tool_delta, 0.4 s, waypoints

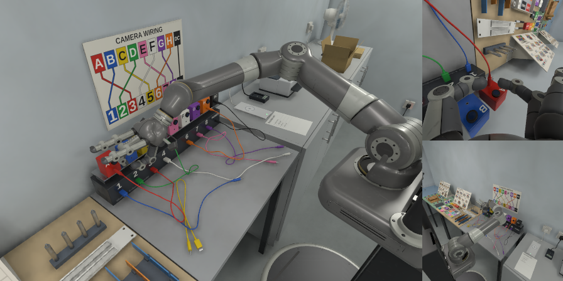R -257 537 576, -58 65 -50, -38 -75 -53, 20, tips 0 -23 157, 30 125 157, 0 20 160, -30 123 159. Base. Camera 1558, 0 60 80, 100 -1 0

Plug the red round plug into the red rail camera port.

R495496524500500500496t500500500i500500499m500499500r500502498
